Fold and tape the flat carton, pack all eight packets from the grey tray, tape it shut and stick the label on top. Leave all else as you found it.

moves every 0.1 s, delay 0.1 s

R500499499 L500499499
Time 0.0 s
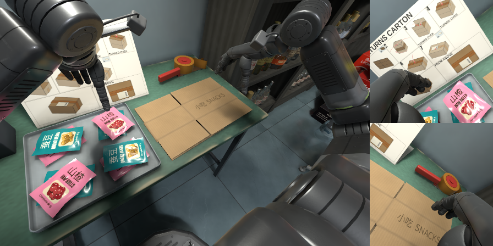C550 R543572358500600500443500582096t515488623i521606624m504606625r487607622l472604602e613567305 L453568328500600500557500418096t515512623i521394624m504394625r487393622l472396602e414558264 E465542

Lt507496501i500497499m500499500
Lt537473501i501491496m500491499r500496499
Lt558443487i503475486m500478495r499487495l497496497
R499498498 Lt551418467i505470479m500461483r496472485l494491493
Lt511412453i505470475m500464479r495469480l490484486
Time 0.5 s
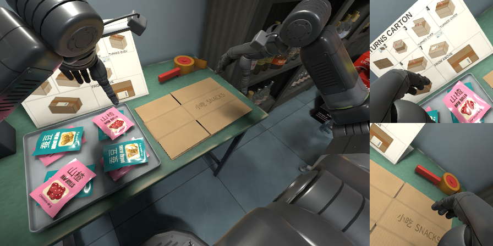C550 R543572358500600500443500582096t515488623i521606624m504606625r487607622l472604602e613567305 L453568328500600500557500418089t551489624i522385620m504384624r487388620l471395602e414558264 E465542

Lt486437463i503484485l491484485
Lt480467480i501492491m501491491r498489489l493487486
Ll497495493
Lt492496499i500497496
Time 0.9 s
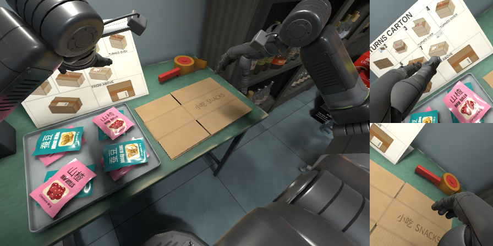C550 R543572358500600500443500582096t515488623i521606624m504606625r487607622l472604602e613566305 L453568328500600500557500418031t562400576i526359601m504348603r482357599l461379588e414558264 E465542

Rt507504501i500503499m500501500 Lt495497499m500499499r500499499l499498497
Rt537527501i501509496m500509499r500504499
Rt558557487i503525486m500522495r499513495l497504497 Ll499497497
Rt551582467i505530479m500539482r497528485l494509493
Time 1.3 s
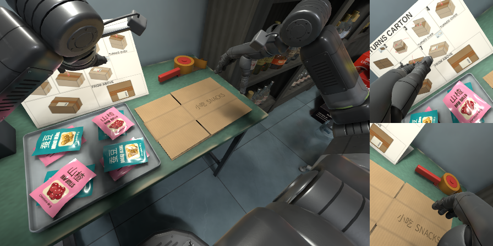C550 R543572358500600500443500582095t538501625i522610622m504612625r487609621l472604602e613566305 L453568328500600500557500418029t556396575i526359600m505346602r482355598l461380588e414558264 E465542

Rt511588453i505530475m500536479r495531480l490516486 Lt501500500
Rt486563463i503516485l491516485 Ll500498497
Ri501508491m501509491r498512489l493513486 Ll500499498
Rt486512493l497505493 Ll500500499
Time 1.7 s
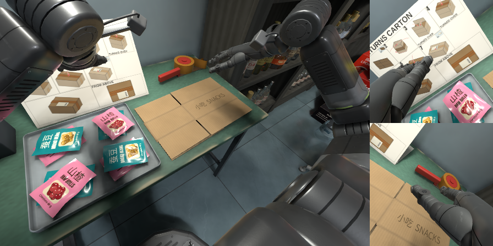C550 R543572358500600500443500582035t566596578i526641601m504651604r483641601l462618591e613566305 L453568328500600500557500418029t557397575i526359600m505346602r482355598l460377585e414558264 E465542

Rt492505498i500503496 Lt499499500l500501501
Rl499502497 B499498500
B497493501
Lt496499500 B495485501
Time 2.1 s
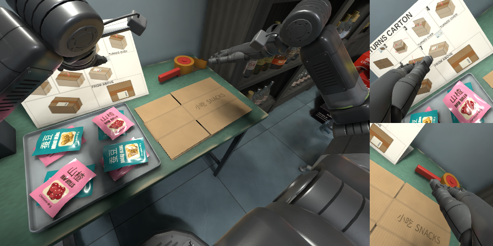C550 R543572358500600500443500582028t556604575i526641600m505653602r483645598l461620589e613566305 L453568328500600500557500418029t557396574i526359600m505346602r482355598l460377585e414558264 E465542

Rt501500500 Lt495498500 B492476502
B489469502
Rt499500500 Lt501500500 B486462503
Rt497501500 Lt502501500 B484456504
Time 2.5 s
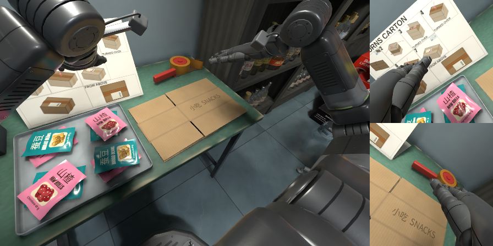C550 R544572358500600500443500582029t557603574i526641600m505653602r483645598l461620589e613567305 L453568328500600500557500418027t553395575i526359600m505346602r482355598l460378585e415558264 E465542

Lt501500500 B483450504
Rt496501500 Lt501501500 B481446504
Rt501500500 L499499499t501500500 B479442505
B478439505
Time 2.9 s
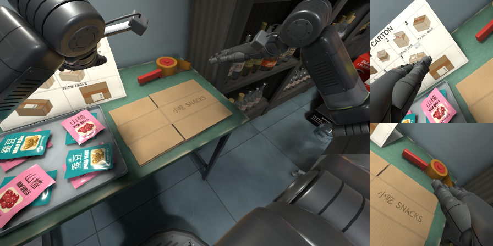C550 R544572358500600500443500582027t553605575i526641600m505653602r483645598l461620589e613567305 L453568329500600500557500418028t555396574i526359600m505346602r482355598l460378585e414558264 E465542

B478437505
Lt501500500 B478435505
B478435506
B478437505
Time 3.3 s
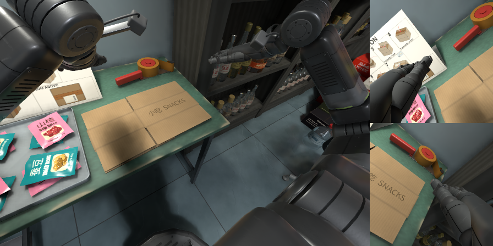C550 R543572358500600500443500582028t556604574i526641600m505653602r483645598l461620588e616567306 L453568328500600500557500418029t557396574i526359600m505346602r482355598l460378585e417558265 E465542

Lt498499500 B478438505
R500498498 Lt496499500 B479442504
B480445504
Lt499500500 B482450504
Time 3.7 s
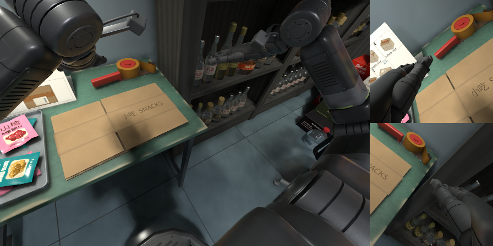C550 R543572358500600500443500582028t556604574i526641600m505653602r483645598l461620588e612566305 L453568328500600500557500418028t556396574i526359600m505346602r482355598l460378585e413558264 E465542

Lt502500500 B484455504
B486462503
B489468503
Lt499500500 B492476502
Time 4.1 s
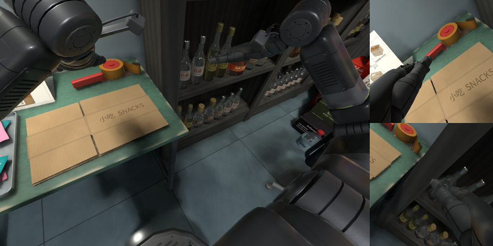C550 R543572358500600500443500582028t556604574i526641600m505653602r483645598l461620588e612566304 L452568328500600500557500418028t556396574i526359600m505346602r482355598l460378585e413558263 E465542

Lt496499500 B494483501
B497491501
Lt494498500
Lt502500500
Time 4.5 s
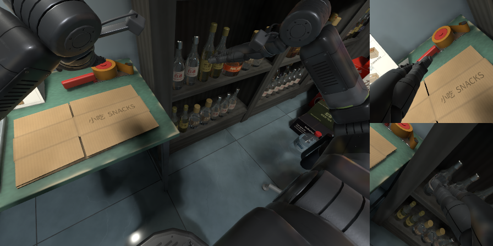C550 R543572358500600500443500582028t556604574i526641600m505653602r483645598l461620588e612566305 L452567328500600500557500418028t554396574i526359600m505346602r482355598l460378585e412558263 E465542

Lt500499500
Lt502501500
Lt501500500
Lt502501500
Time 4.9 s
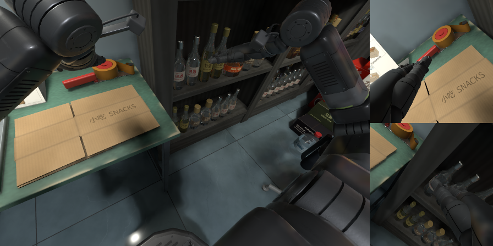C550 R543571358500600500443500582028t556604574i526641600m505653602r483645598l461620588e613566305 L453568328500600500557500418028t555396574i526359600m505346602r482355598l460378585e414558264 E465542

Lt501500500
hold
Lt499499500
Lt501500500
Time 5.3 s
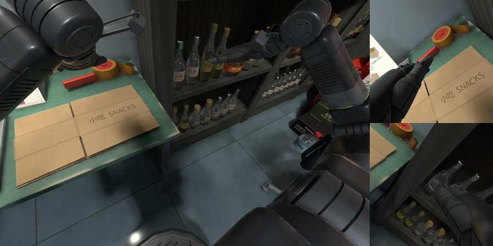C550 R543572358500600500443500582028t556604574i526641600m505653602r483645598l461620588e613566305 L453568328500600500557500418029t557396574i526359600m505346602r482355598l460378585e414558264 E465542

E503499
Lt499500500 E521495
E551487
E584479
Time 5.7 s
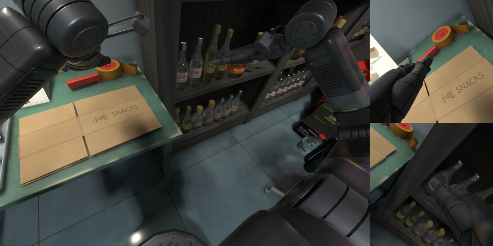C550 R552572355500600500449500586028t556604574i526641600m505653602r483645598l461620588e617567297 L460568331500600500551500414029t556396574i526359600m505346602r482355598l460378585e416558269 E469541

E605474
E607473
E588478
hold
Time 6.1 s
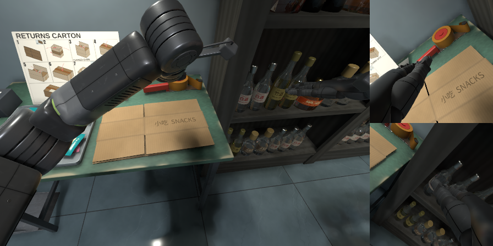C546 R594573326500600500484500599028t556604574i526641600m505653602r483645598l461620588e634568248 L499569337500600500517500401029t556396574i526359600m505346602r482355598l460378585e437559296 E490536

hold
hold
hold
hold
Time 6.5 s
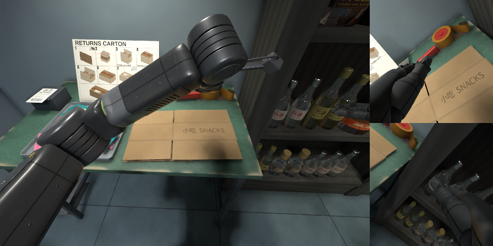C544 R606574312500600500497500600028t556604574i526641600m505653602r483645598l461620588e635569230 L514570336500600500503500400029t556396574i526359600m505346602r482355598l460378585e446560303 E498534

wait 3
Re499505502
Re498508505
Re498510505
R492503503501497500500 L492504500501503500500e488500500
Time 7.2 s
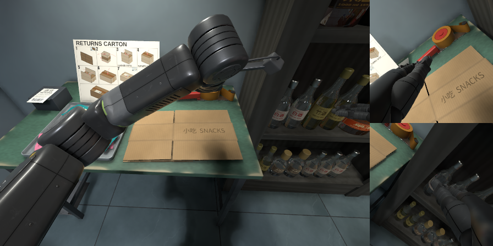C544 R606574312500600500497500600028t556604574i526641600m505653602r483645598l461620588e635571231 L514570336500600500503500400029t556396574i526359600m505346602r482355598l460378585e446560303 E498534

R479512511502490501500e499505504 L478513503503510499500e460501499
R467519517504485502500e499501504 L465522505504516497500e441511495
R462522521505483503500e500497504 L459527507504518497500e438522489
R463522520505483503500 L460526506504518497500
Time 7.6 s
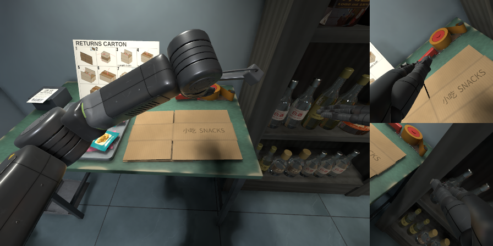C544 R599578316498600502485498599028t556604574i526641600m505653602r483645598l461620588e634571232 L507575338501600503491503400029t556396574i526359600m505346602r482355598l460378585e432562303 E498534

R467520519504484503500 L465523505504517497500
R470520518504485503500e501490510 L466523505503516498500
R469520519505485503500e493521522 L465524505504517498500
R464522521506484503500e485545531 L462525506504518497500
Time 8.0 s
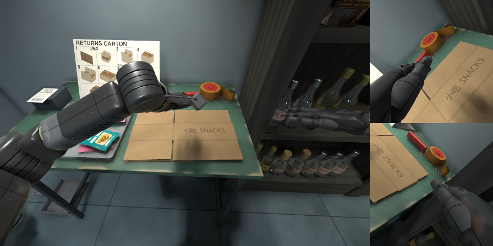C544 R586587324494600506464492593028t556604574i526641600m505653602r483645598l461620588e636564235 L493585341506600508467509406029t556396574i526358600m505346602r482355598l460378585e412572295 E498534

R462522522505483503500 L461526507504518497500
R463522521505483503500 L460526507504518497500
R464523521505483503500 L460526506504518497500
R464523521505483502500 L460525507505518497500
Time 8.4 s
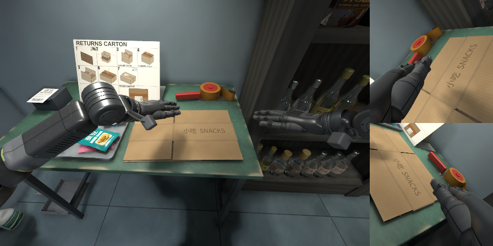C544 R570598334487599511441483579028t556604574i526641600m505653602r483645598l461620588e627585250 L476598344513599511442517420029t556396574i526358600m505346602r482355598l460378585e391580278 E498534

R464523521505483502500 L461526507505518497500
R464523520505483503500 L461527507505518497500i500499499
R466524519505484503500 L463527507504517498500
R470524518504485502500 L467527506504516498500
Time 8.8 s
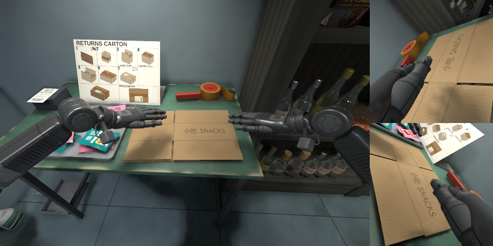C544 R557607342481597513426477563028t556604574i526641600m505653602r483645598l461620588e619593259 L462607347519597513427523436029t556396574i526358600m505346602r482355598l460378585e384582269 E498534

R477526514503489502500 L475528504503512498500i501499498
R485528509503493501500 L483530502502508499500
R493530503502497501500 L492531500501504500500
R498529500 L498530499501502500500i500500499
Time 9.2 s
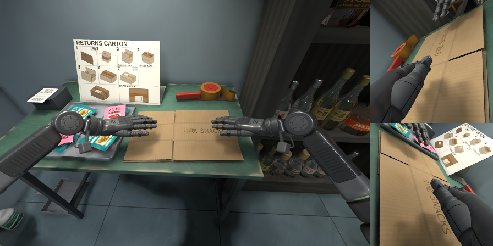C544 R547618348477596514417473549028t556604574i526641600m505653602r483645598l461620588e610600265 L452619349524596514418528451029t556396574i527359600m505346602r482355598l460378585e383587264 E498534

R500519499500500500500 L500519499
L500507499i500499499
L500499500i500496495
hold
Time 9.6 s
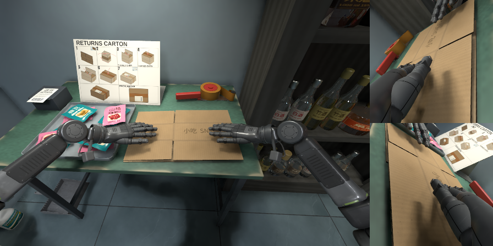C544 R546627349476596514417473548028t556604574i526641600m505653602r483645598l461620588e608603264 L451628349525596514417528452028t556396574i526361602m505346602r482355598l460378585e384590263 E498534

hold
hold
hold
R500498499 L501498498
hold
L500498499
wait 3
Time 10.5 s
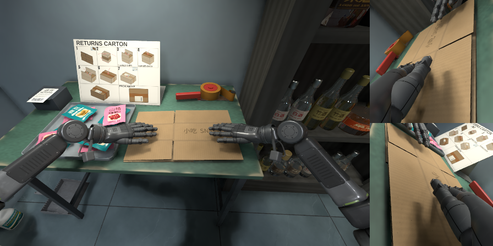C544 R546626349476596514417473548028t556604574i526641600m505653602r483645598l461620588e608603264 L451628349524596514417528452028t556396574i526360601m505346602r482355598l460378585e384590264 E498534

R500500499 L500500499
R500502499 L500502499
R500504499 L500504499
R500505499 L500505499e499499501
R500506499 L500505499e499499501
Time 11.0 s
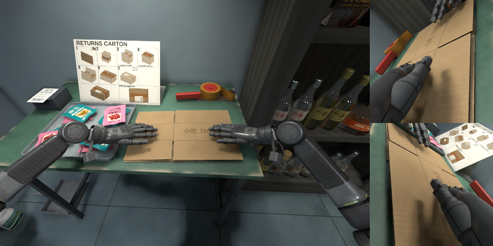C544 R546628349476596514417472548028t556604574i526641600m505653602r483645598l461620588e608603263 L451629349524596514417528452028t556396574i526360601m505346602r482355598l460378585e384591263 E498534

R500506499 L499505499
R500505499 L500505499
R500505498 L500505498
R500505499 L500505499
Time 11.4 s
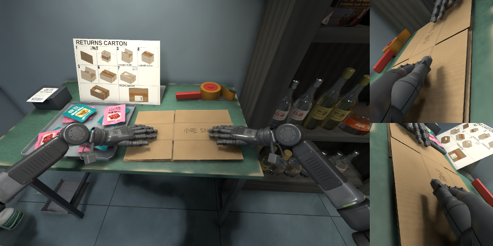C544 R546630349476596514417473548028t556604574i526641600m505653602r483645598l461620588e608604263 L451631349524596514417528452028t556396574i526360601m505346602r482355598l460378585e384591263 E498534

R500505499 L500505499
R500505499 L500505499
R500505499 L500506499i501497496
R500498499i501502497 L500498499
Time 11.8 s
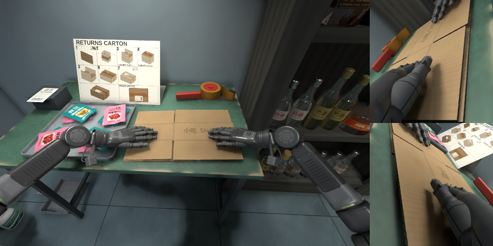C544 R546632349476596514417472548029t556604574i526642599m505653601r483645598l461620588e608605262 L451633349525596514417529452029t556396574i526358599m505346601r482355598l460378585e385592263 E498534

Li501498497
Ri501502497
Ri501500500 Li500501500
Ri501502497 Li500498497
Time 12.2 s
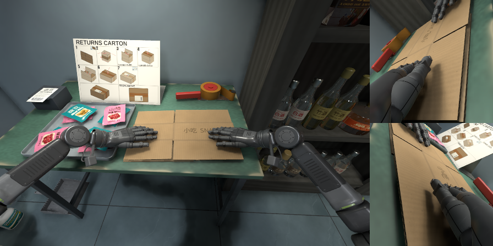C544 R546632348476596514417472548029t556604574i526642599m505653601r483645598l461620588e608605262 L451633348525596514417528452029t556396574i527358599m505346601r482355598l460378585e385592263 E498534

hold
R500500500i501503496 L500500499
R500503500i501503495 L499503499i501497496
R499505499i500503495 L499506499500500501500i501497495
R499507499500499500500i500502495 L499508499i501498495
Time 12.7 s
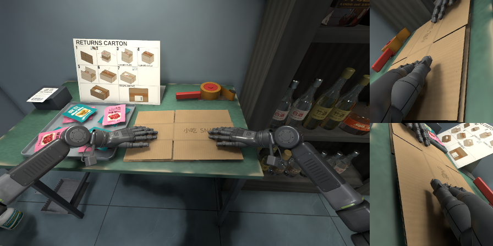C544 R546633349476596514417472548029t556604574i527643598m505654601r483645598l460621588e607605262 L451633349525596514417528452030t556396574i527357598m505346601r482355598l460378585e385592263 E498534

R500508499i500502495m499500501 L501509499499500501500i500498495
R507507499i501502495m500499502 L508508499i500498495m500503503
R514505499499500499500i501502495l500502498 L515506499i500501499m500504505
R520504499i500500501m500496505l500502498 L520505499i500499499
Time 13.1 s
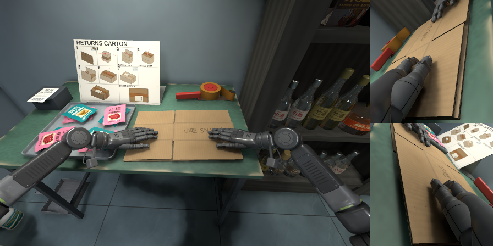C544 R547634349475596515417471547032t556604574i527645593m504657598r482647595l460621588e607606262 L451635349525596515417530452033t556396574i527354592m504343598r482354595l460378585e385593263 E498534

R520499499i500500502r499497503l499502498 L520500499498501503500i500500501
R514482499m499495506l499502497 L512483499i500502504m501506507r501503504
R509465499498500497500i499497504m499495506r499497503 L503466499498502504500i500502504m501507508
R511458501498500495500r500499501 L490459503498503505500i500502504
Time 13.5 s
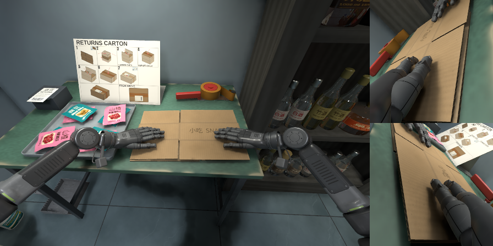C544 R553632348475596514417471547031t555604574i527646593m504654601r482645597l460623586e610604260 L458633349525596514417529452032t556396574i527354593m504345600r482355597l460378585e387593265 E498534

R519465501496499492500m500500499l500501499 L479465505497505507500i500501502m500499499r500500499
R528474503494497489500m500501499r500501499 L470475509496508510500
R534479505493496487500m500502498 L464480511495510512500m500497497r500499499
R537483505493496486500l500502498 L462483512495511513500e507476521
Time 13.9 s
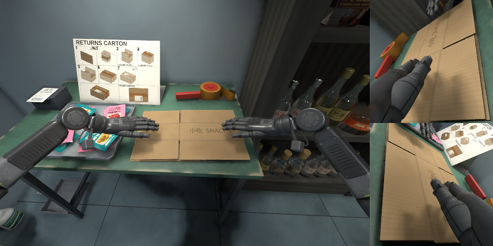C544 R563617349487599508413485546029t555604574i526643596m504653602r482645598l460623585e614593267 L448619352514599508410516459029t556396574i527356597m505348603r482356598l460378585e387583272 E498534

R538483505493496485500 L460483512495510513500e508474521
R537482504493496485500 L461483512495510514500
R537482504493496485500 L461484511495510514500
R537483505493496486500 L461484511495511513500
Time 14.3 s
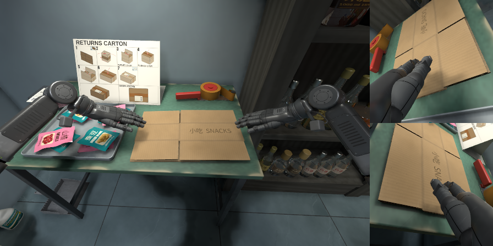C544 R577612351505600499410505543030t555604574i526643596m504654602r482645597l460624585e614585273 L433613356499600501405499470030t556396574i527356597m505346602r482355597l460378585e389575278 E498534

R534485505494496487500 L464485510496510512500
R520490502496497492500 L479490506498506508500
L492496501
R500499498500500499500
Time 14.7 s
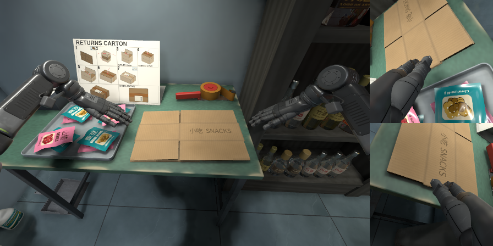C544 R590606352521597491410523537030t555604574i526643596m504654602r482645597l460624585e612577279 L419608359483599497403483483030t556396574i527356597m505346602r482355597l460378585e395567285 E498534

L500499499
hold
hold
hold
R499499500
